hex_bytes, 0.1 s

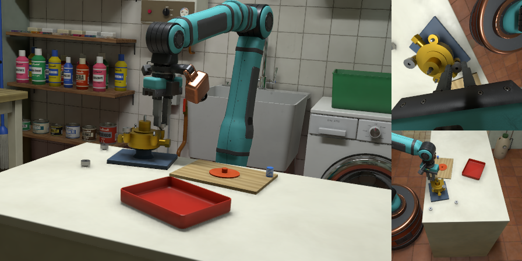R -80 244 1262, 0 100 0, 62 0 79, 22. Camera 351, 1 21 98, 100 -6 0

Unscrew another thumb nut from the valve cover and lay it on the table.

8007F978E7FE7F388BFFF
